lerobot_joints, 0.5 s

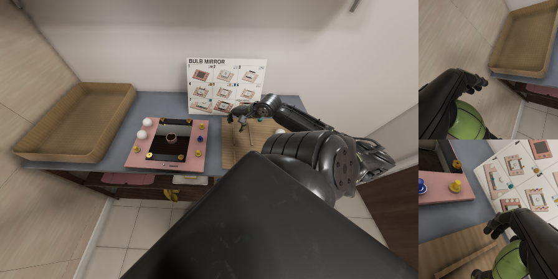R joints -47 49 41 125 52 -58 16, 307 -460 93, 1 1 -100, 99 -15 1, 59, tips 15 10 124, 24 84 125, 6 84 125, -10 40 66, -22 39 59. L joints 114 62 -73 111 86 -97 48, 441 273 450, 0 0 -100, -100 0 0, 96, tips 15 12 123, 21 -106 124, 4 -106 125, -13 -107 122, -28 -104 102. Torso joints 462. Base. Head -44 55. Camera 73 -51 620, 41 -40 -82, -69 -72 0
{"right_j1.pos": -47.1, "right_j2.pos": 49.0, "right_j3.pos": 41.0, "right_j4.pos": 124.9, "right_j5.pos": 51.9, "right_j6.pos": -57.7, "right_j7.pos": 15.5, "right_grip.pos": 61, "right_thumb_x.pos": 14.9, "right_thumb_y.pos": 10.2, "right_thumb_z.pos": 124.0, "right_index_x.pos": 23.9, "right_index_y.pos": 83.7, "right_index_z.pos": 125.1, "right_middle_x.pos": 5.9, "right_middle_y.pos": 84.0, "right_middle_z.pos": 125.0, "right_ring_x.pos": -10.1, "right_ring_y.pos": 40.2, "right_ring_z.pos": 65.8, "right_little_x.pos": -21.8, "right_little_y.pos": 39.1, "right_little_z.pos": 59.1, "left_j1.pos": 114.0, "left_j2.pos": 62.1, "left_j3.pos": -73.5, "left_j4.pos": 111.0, "left_j5.pos": 86.3, "left_j6.pos": -96.8, "left_j7.pos": 47.9, "left_grip.pos": 100, "left_thumb_x.pos": 15.1, "left_thumb_y.pos": 12.0, "left_thumb_z.pos": 123.1, "left_index_x.pos": 21.1, "left_index_y.pos": -105.7, "left_index_z.pos": 124.2, "left_middle_x.pos": 4.0, "left_middle_y.pos": -106.2, "left_middle_z.pos": 125.3, "left_ring_x.pos": -12.5, "left_ring_y.pos": -106.9, "left_ring_z.pos": 121.5, "left_little_x.pos": -28.1, "left_little_y.pos": -104.4, "left_little_z.pos": 102.2, "t1.pos": 461.9, "forward.pos": 0.0, "left.pos": 0.0, "turn_left.pos": 0.0, "pan.pos": -44.0, "tilt.pos": 55.1}

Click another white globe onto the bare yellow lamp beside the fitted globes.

{"right_j1.pos": -49.4, "right_j2.pos": 34.6, "right_j3.pos": 59.0, "right_j4.pos": 113.2, "right_j5.pos": 70.1, "right_j6.pos": -62.6, "right_j7.pos": -19.0, "right_grip.pos": 62, "right_thumb_x.pos": 15.1, "right_thumb_y.pos": 10.6, "right_thumb_z.pos": 123.7, "right_index_x.pos": 23.9, "right_index_y.pos": 83.9, "right_index_z.pos": 125.1, "right_middle_x.pos": 5.8, "right_middle_y.pos": 84.2, "right_middle_z.pos": 125.0, "right_ring_x.pos": -10.2, "right_ring_y.pos": 40.1, "right_ring_z.pos": 65.8, "right_little_x.pos": -21.5, "right_little_y.pos": 39.1, "right_little_z.pos": 59.2, "left_j1.pos": 114.1, "left_j2.pos": 62.0, "left_j3.pos": -73.5, "left_j4.pos": 110.9, "left_j5.pos": 86.3, "left_j6.pos": -96.9, "left_j7.pos": 47.9, "left_grip.pos": 100, "left_thumb_x.pos": 15.1, "left_thumb_y.pos": 12.0, "left_thumb_z.pos": 123.1, "left_index_x.pos": 21.1, "left_index_y.pos": -105.7, "left_index_z.pos": 124.2, "left_middle_x.pos": 4.0, "left_middle_y.pos": -106.2, "left_middle_z.pos": 125.3, "left_ring_x.pos": -12.5, "left_ring_y.pos": -106.9, "left_ring_z.pos": 121.5, "left_little_x.pos": -28.1, "left_little_y.pos": -104.4, "left_little_z.pos": 102.2, "t1.pos": 461.2, "forward.pos": -0.1, "left.pos": 0.0, "turn_left.pos": 0.0, "pan.pos": -43.8, "tilt.pos": 55.0}
